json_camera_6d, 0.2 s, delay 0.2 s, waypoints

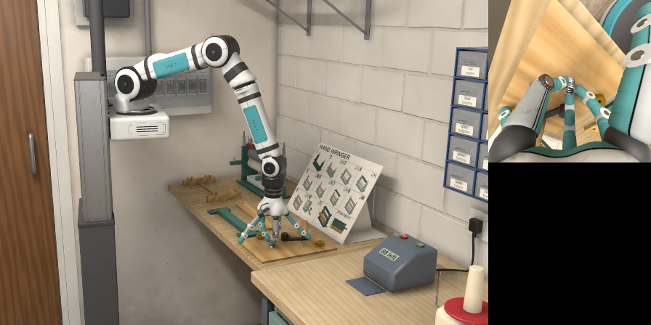R 94 254 1915, -1 97 25, -17 -24 96, 17, tips 0 -15 148, 112 -36 129, 10 14 148, -10 14 148, -113 -37 129. Base. Camera 1598, 1 -97 -25
{"arm": {"position": [0.094, 0.254, 1.915], "rotation": [-0.986, 0.033, -0.164, -0.167, -0.243, 0.956], "gripper": 0.017, "thumb": [0.000, -0.015, 0.148], "index": [0.112, -0.036, 0.129], "middle": [0.010, 0.014, 0.148], "ring": [-0.010, 0.014, 0.148], "little": [-0.113, -0.037, 0.129]}, "base": [0.000, 0.000, 0.000]}

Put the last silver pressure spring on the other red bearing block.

{"arm": {"position": [0.094, 0.251, 1.914], "rotation": [-0.986, 0.033, -0.164, -0.167, -0.243, 0.955], "gripper": 0.000, "thumb": [0.000, -0.003, 0.140], "index": [0.105, -0.034, 0.135], "middle": [0.004, 0.006, 0.141], "ring": [-0.004, 0.005, 0.142], "little": [-0.105, -0.034, 0.136]}, "base": [0.000, 0.000, 0.000]}
